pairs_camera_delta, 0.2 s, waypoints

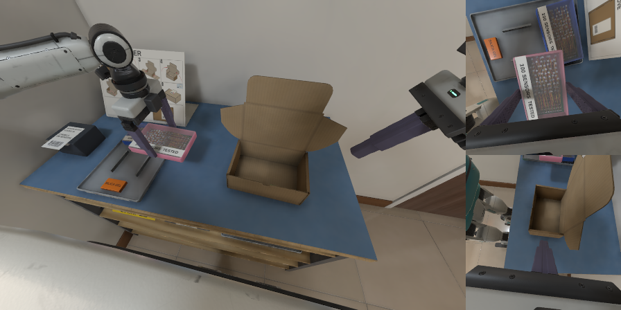R 288 -9 354, -41 48 78, 28 -75 60, 0. L -228 -54 505, 1 59 81, 26 -78 57, 117. Base. Head 12 50. Camera 479, 0 -64 -77

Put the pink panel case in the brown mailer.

R: position x=+0 y=+0 z=+0 rotation rx=+0.0 ry=+0.0 rz=+0.0 | L: position x=+49 y=+1 z=-8 rotation rx=+0.5 ry=+0.3 rz=-0.1 grip=-9 | base forward=+0 left=+0 turn_left=+0.0
